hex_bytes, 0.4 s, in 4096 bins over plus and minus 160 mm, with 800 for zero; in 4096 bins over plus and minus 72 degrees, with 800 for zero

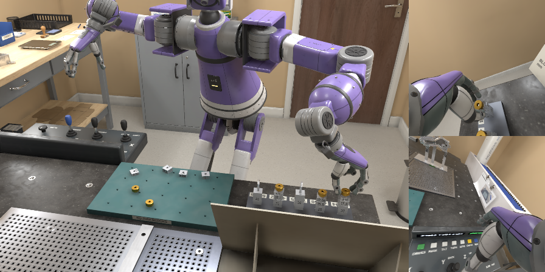R -409 422 1243, 0 100 0, -73 0 -68, 96, tips 15 -12 123, 21 106 124, 4 106 125, -13 107 122. L 358 593 777, 0 100 -1, -99 0 -12, 27, tips 15 -26 124, 23 -68 125, 6 -67 125, -10 -41 66. Camera 695, -1 48 87, 100 1 0

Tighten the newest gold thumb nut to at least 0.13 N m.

8008008008008008000008008008008008008008008008008008008007F88097FF8047FD445B76800800800800800800800800800800800800
